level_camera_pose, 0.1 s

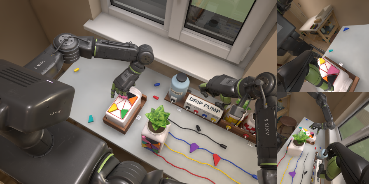R 247 667 363, -1 100 0, -68 -1 73, 17, tips 17 24 107, 17 70 108, 6 44 74, -10 40 66, -21 39 59. L -73 861 526, 0 100 0, 84 0 54, 69, tips 17 10 123, 15 -105 124, 6 -43 74, -10 -40 66, -21 -39 60. Base. Camera 1032, 0 86 51, 100 0 0
R562667341499600500432499573017t500500500i500500500m500500500r500500500l500500500 L482715382500600500584500554069t500500500i500500500m500500500r500500500l500500500 B500500500

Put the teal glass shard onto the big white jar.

R562667341499600500432499573018 L482715382500600500584500554070t497502500
